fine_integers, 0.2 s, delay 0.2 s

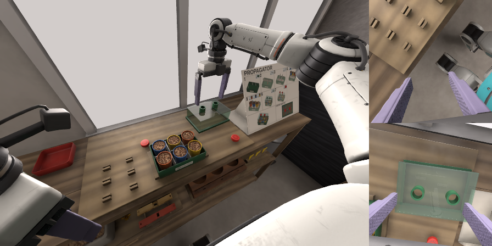R 569 -342 947, -1 1 -100, 9 -100 -1, 128. L 274 136 949, 0 0 -100, -67 -74 0, 70. Base. Camera 148 -33 1245, 69 -29 -66, -39 -92 0
56945,-34200,94747,-31288,-1392,129,12764,27381,13637,94937,-29290,11349,37,7019,0,0,0

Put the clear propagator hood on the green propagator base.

57748,-35114,94371,-31390,-874,-60,12800,27365,13639,94968,-29294,11351,36,7019,2,2,0
